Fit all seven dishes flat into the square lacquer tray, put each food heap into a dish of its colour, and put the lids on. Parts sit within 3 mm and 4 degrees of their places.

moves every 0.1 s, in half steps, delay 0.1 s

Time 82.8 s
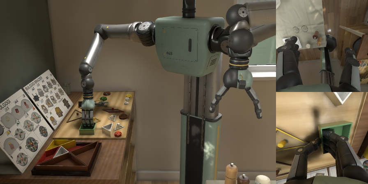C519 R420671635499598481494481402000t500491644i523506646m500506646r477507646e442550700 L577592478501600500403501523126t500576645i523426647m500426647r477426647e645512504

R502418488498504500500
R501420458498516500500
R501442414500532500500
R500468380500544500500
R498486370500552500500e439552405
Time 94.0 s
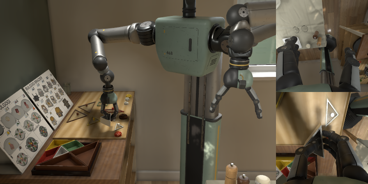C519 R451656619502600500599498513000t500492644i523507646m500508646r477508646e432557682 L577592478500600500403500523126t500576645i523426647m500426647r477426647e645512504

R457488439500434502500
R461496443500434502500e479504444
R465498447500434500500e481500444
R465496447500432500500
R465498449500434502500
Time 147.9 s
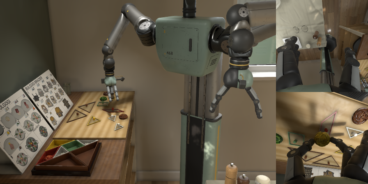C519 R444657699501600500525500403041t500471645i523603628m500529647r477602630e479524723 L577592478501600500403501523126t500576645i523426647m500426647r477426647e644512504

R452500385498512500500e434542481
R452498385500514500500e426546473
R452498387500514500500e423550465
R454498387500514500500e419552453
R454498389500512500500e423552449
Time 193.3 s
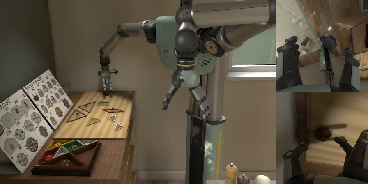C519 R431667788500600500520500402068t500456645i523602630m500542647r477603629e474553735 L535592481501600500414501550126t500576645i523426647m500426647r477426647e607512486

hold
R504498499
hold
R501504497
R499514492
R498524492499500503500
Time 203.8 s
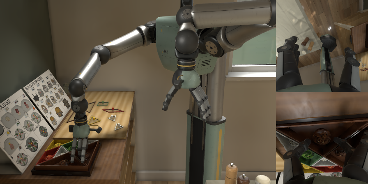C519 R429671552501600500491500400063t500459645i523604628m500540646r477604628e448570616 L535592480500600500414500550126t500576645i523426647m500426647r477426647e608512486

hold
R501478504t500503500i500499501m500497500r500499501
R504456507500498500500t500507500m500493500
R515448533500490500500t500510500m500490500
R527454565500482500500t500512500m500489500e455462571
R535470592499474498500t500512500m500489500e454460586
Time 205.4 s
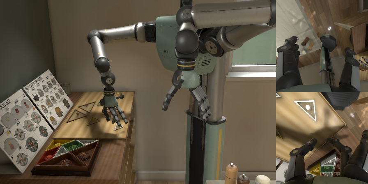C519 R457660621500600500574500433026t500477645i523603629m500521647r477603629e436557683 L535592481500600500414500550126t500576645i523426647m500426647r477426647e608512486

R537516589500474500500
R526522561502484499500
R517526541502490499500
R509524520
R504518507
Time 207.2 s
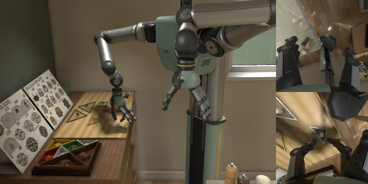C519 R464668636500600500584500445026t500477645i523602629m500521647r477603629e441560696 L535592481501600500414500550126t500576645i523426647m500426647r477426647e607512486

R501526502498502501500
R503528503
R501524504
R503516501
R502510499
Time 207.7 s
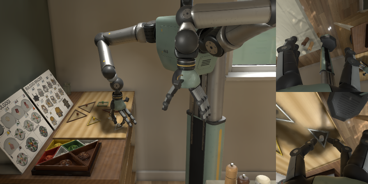C519 R464674636500600500583500444026t500477645i523602629m500521647r477603629e441563696 L535592481501600500414501550126t500576645i523426647m500426647r477426647e607512486

hold
R501500502
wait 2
Rt500504500m500496500
Rt500506500m500495500
Rt500506500m500495500
Rt500506500m500495500
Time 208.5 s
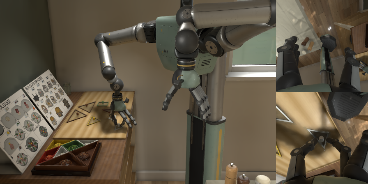C519 R463675636500600500583500444020t500480645i523602629m500518647r477603629e441564696 L535592481500600500414500550126t500576645i523426647m500426647r477426647e607512486

Rt500506500m500495500
Rt500506500m500495500
Rt500501499m500498499
Rt500505497i500498502m500491496r500498502
Rt500510495i500494505m500484492r500494505
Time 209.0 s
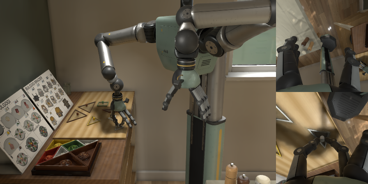C519 R463675636500600499583500444011t500486645i523602629m500514647r477603629e441564696 L535592481500600500414500550126t500576645i523426647m500426647r477426647e607512486

Rt500513494i500494505m500480491r500494505
R503488501i500494505m500481492r500494505
R503468501i500494505r500494505
R499444498500502500500i500493505m500482492r500493505
R496422493500508500500i500493505r500493505
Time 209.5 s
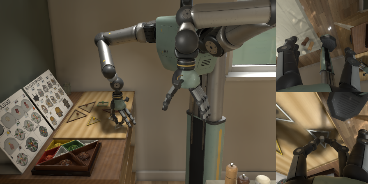C519 R464672636500600499583500444008t500487644i523595635m500512646r477595635e441563697 L535592481501600500414501550126t500576645i523426647m500426647r477426647e607512486

R482424470500526500500r500493504
R460446435502546499500i500495503r500494504
R447470414502560499500i500497502r500495503
R448486409502566499500i500498501r500495503
R452496416500568500500i500498501r500498501e479498421
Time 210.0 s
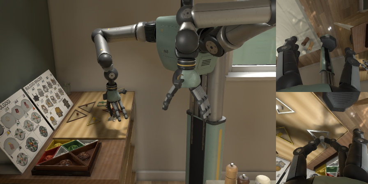C519 R456656624500600500561500421008t500487644i523587641m500512646r477586642e437556688 L535592481500600500414501550126t500576645i523426647m500426647r477426647e607512486

R455498424501568502500e483494426
R455496426501568502500i500498501r500499500e486484423
R455498426501568502500e490486423
R452500423499568503500i500498501r500498501e496502428
R451500419498566501500i500498501r500497501e500512429
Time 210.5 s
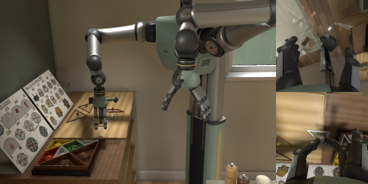C519 R443655601500600501501501400008t500487644i523584643m500512646r477582643e433554666 L535592481500600500414500550126t500576645i523426647m500426647r477426647e608512486

R451502419498562501500e504514427
R455506424498552501500e507512424
R462512434499540503500i500498501r500498501
R473518454499526503500
R484520476498514501500
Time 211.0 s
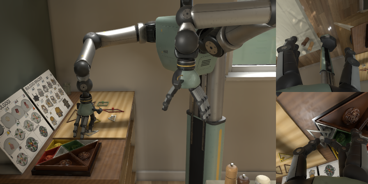C519 R429658578501600501447501415008t500487644i523582644m500512646r477579645e434558644 L535593480501600500414501550126t500576645i523426647m500426647r477426647e608512486

R491516490
R497512499
R501508502
hold
R501500504
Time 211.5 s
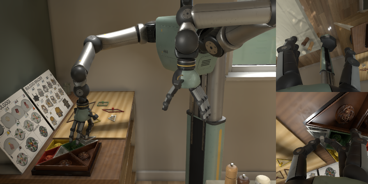C519 R428662576501600500444501417008t500487644i523581644m500512646r477578645e435560642 L535592480500600500414500550126t500576645i523426647m500426647r477426647e608512486

hold
hold
hold
hold
hold
R499498504
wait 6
R501504504499502503500
R502512506495506504500
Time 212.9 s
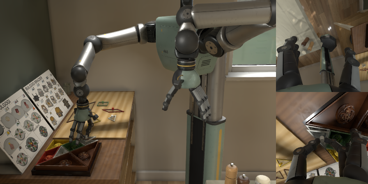C519 R427662576501600500444501417008t500487644i523581644m500512646r477578645e435561642 L535592480500600500414500550126t500576645i523426647m500426647r477426647e608512486

R502516506495506504500
R503516503497504503500
R501514504
R501508502
R501504502
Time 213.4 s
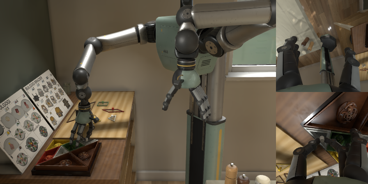C519 R427666576498600498441497420008t500487644i523581644m500512646r477578645e435563644 L535592480500600500414500550126t500576645i523426647m500426647r477426647e608512486

hold
hold
R501500502
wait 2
Rt500508497m500486494
R501498504t500503499m500495498
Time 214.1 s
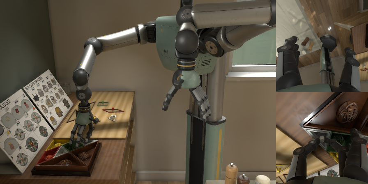C519 R427667576498600498441497420008t500487644i523581644m500512646r477578645e435564644 L535592480500600500414500550126t500576645i523426647m500426647r477426647e608512486

R501496504t500499500m500501500
R501496502
R501494502t500499500
R501492502t500499500m500500499
R501478504t500497500m500502500
R501462508t500493500i500507496m500507500r500508496
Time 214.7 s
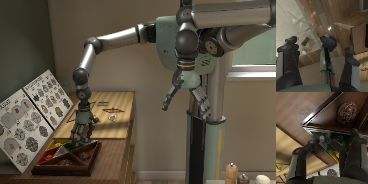C519 R427665576498600498441497420013t500484645i523581644m500515646r477578645e435563644 L535592480500600500414500550126t500576645i523426647m500426647r477426647e608512486

R496448528500492500500t500493500i500513492r500515491
R492444555499484498500t500495500i500516489m500504500r500519488e487458550
R485456591501474497500i500512492r500515490e488464581
R481478617502466499500i500509493r500511492e495478602
R479492631502460499500i500506495e502484613
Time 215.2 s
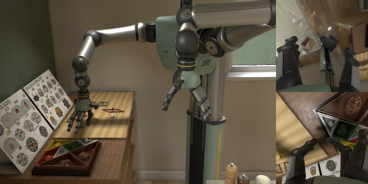C519 R425653591499600498454497411025t500478645i523598633m500521646r477598633e433555657 L536593480500600500414500550126t500576645i523426647m500426647r477426647e608513486

R478498629501456497500e512486610
R480500628501452497500e519488605
R480500628502448499500r500501499e526486601
R480502630502444499500r500501499e533492599
R478498629502442499500
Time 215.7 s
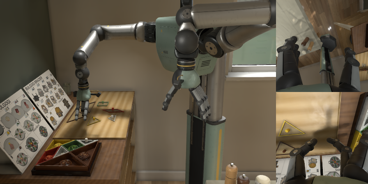C519 R419653626500600497498497400026t500477645i523602629m500521646r477602630e437551689 L535592481501600500414500550126t500576645i523426647m500426647r477426647e608513486

R479500626502442499500
R479500626502440499500
R477498627502440499500
R479498624503442501500
R478500629503442501500
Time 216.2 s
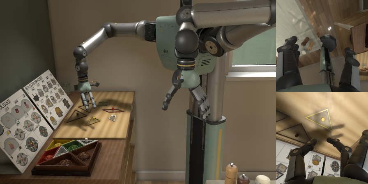C519 R413653662501600498552498414026t500477645i523602629m500521646r477602629e450550714 L535592481500600500414500550126t500576645i523426647m500426647r477426647e608512486

R479500626503442501500
R479500626503446501500
R479500626502450499500
R479502624502452499500
R478508622501456502500
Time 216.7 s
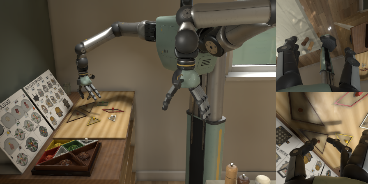C519 R406653701501600499589499455026t500477645i523602629m500521646r477602629e465550729 L535592481500600500414500550126t500576645i523426647m500426647r477426647e607512486

R482524609501464502500
R489540583503474501500
R493546551503482501500
R499542523501488502500
R501530508
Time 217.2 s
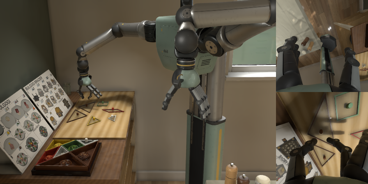C519 R403663720501600500597499476026t500477645i523602629m500521646r477602629e465551729 L535592481501600500414501550126t500576645i523426647m500426647r477426647e607512486

R503516501
R504508499
R504504499500500500500
hold
hold
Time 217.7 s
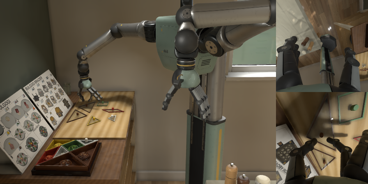C519 R403667721500600500597500477026t500477645i523602629m500521646r477602629e463552727 L535592481501600500414501550126t500576645i523426647m500426647r477426647e607512486

R502498499
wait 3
R504498499
R505498496
hold
hold
R502512499
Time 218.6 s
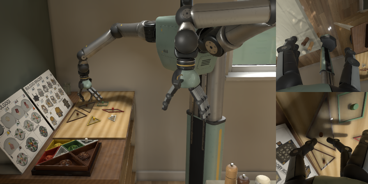C519 R403667720500600500597500477026t500477645i523602629m500521646r477602629e463552727 L535592481501600500414501550126t500576645i523426647m500426647r477426647e607512486

R502524499501500502500
R502528499
R502524499
R503516501
R503508501
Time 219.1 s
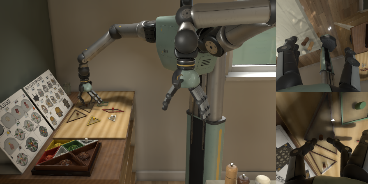C519 R403673720500600500597500477026t500477645i523602629m500521646r477602629e461554725 L535592481501600500414501550126t500576645i523426647m500426647r477426647e607512486

hold
R502500499
R502498499
hold
Rt500501500m500499500
Rt500505500m500495500
hold
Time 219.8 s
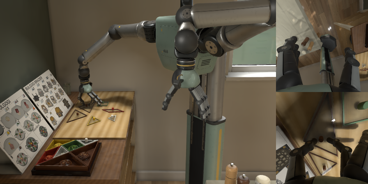C519 R403675720500600500597500477025t500478645i523602629m500520646r477602629e460554724 L535592481501600500414501550126t500576645i523426647m500426647r477426647e607512486

Rt500505500m500495500
Rt500505500m500495500
Rt500505500m500495500
Rt500505500m500495500
Rt500501500m500499500
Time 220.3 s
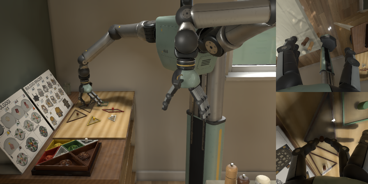C519 R403675720500600500597500477011t500485645i523602629m500513647r477602629e460554724 L535592481501600500414501550126t500576645i523426647m500426647r477426647e607512486

Rt500505498i500498501m500492497r500498502
Rt500509496i500494505m500485493r500494505
R502494499t500512494i500494505m500481490r500494505
R502476499i500494505m500482491r500494505
R502452499t500512495i500494505m500481492r500494505
R504426499i500493505r500493505
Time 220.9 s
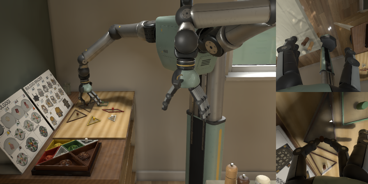C519 R403671720500600500597500477008t500486644i523595635m500511646r477596635e463553727 L535592481501600500414501550126t500576645i523426647m500426647r477426647e607512486

R505410490i500493504r500493505
R511420448i500493504m500481491
R518444404i500493504r500495503
R520472378i500493504r500497502
R521488369
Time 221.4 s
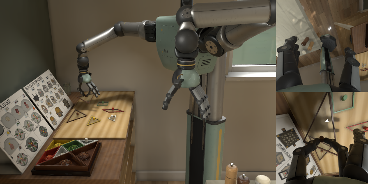C519 R405654710499600500597501477008t500486644i523586641m500511646r477588640e468550730 L535592481500600500414501550126t500576645i523426647m500426647r477426647e607512486

R525496373i500496502r500498501
R526498370i500497501r500499500
R525498373499502498500e446500448
R525496373i500498501r500498501e443498438
R524496371r500496502e442500430
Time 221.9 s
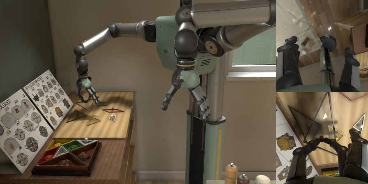C519 R410653674500600501597500476008t500486644i523579645m500511646r477585642e456551721 L535592481501600500414501550126t500576645i523426647m500426647r477426647e607512486

R525498373e444504423
R524498371e446504414
R523498375r500497501e450506409
R523498373498502501500e454504401
R522496371
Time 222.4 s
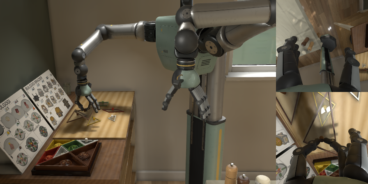C519 R416653634501600501597499476008t500486644i523578645m500511646r477580644e439552693 L535592481501600500414501550126t500576645i523426647m500426647r477426647e608512486

R523496375r500498501
R523498373
R523498373
R521498376e491504373
R523498373e499488366
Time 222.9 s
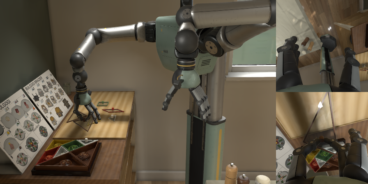C519 R422652599501600501597499475008t500486644i523578645m500511646r477578645e433554661 L535592480501600500414501550126t500576645i523426647m500426647r477426647e608512486

R523496373e508476361
R522496378500502500500e522482363
R519498376e535496365
R517508390
R515518407
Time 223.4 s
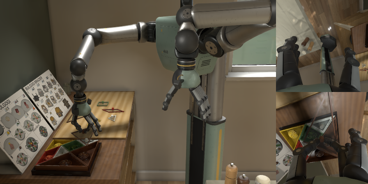C519 R427652566502600501597498474008t500486644i523578645m500511646r477577645e437550632 L535592480500600500414500550126t500576645i523426647m500426647r477426647e608512486

R511526436
R507532468499500503500
R503526491
R501518502
R499510504
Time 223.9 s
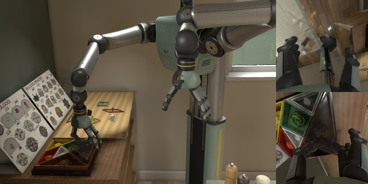C519 R430660551502600501597499474008t500486644i523578645m500511646r477577645e446557615 L535593480500600500414500550126t500576645i523426647m500426647r477426647e608512486

R501504502
R501500502
hold
hold
hold
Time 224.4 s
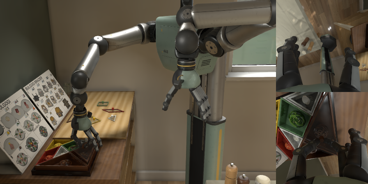C519 R430662550501600501597499474008t500486644i523578645m500511646r477577645e446558614 L536593480500600500414500550126t500576645i523426647m500426647r477426647e608512486

hold
hold
R502498506
R500498506
R498498507
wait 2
